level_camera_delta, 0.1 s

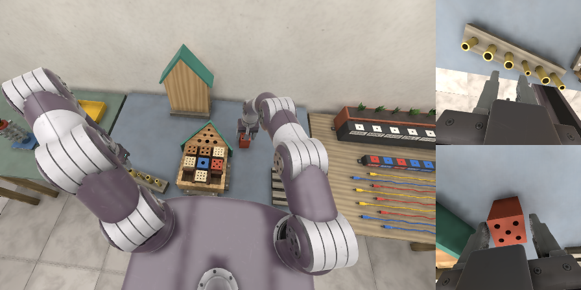R 141 860 530, 0 100 -1, 100 0 -1, 65. L -395 778 335, 0 100 0, 99 0 -11, 30. Base. Camera 1756, 0 87 49, 100 0 0

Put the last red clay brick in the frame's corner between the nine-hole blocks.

R499500500500499500472 L500500500 B500500500
